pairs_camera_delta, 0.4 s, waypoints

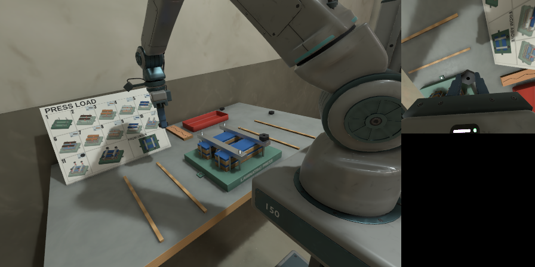R -139 -40 678, 10 91 41, -34 -35 87, 30. Base. Camera 404, -10 -90 -42

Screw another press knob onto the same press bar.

position x=+145 y=-39 z=+49 rotation rx=-1.3 ry=-14.8 rz=-6.6 grip=-14 | base forward=+0 left=+0 turn_left=+0.0
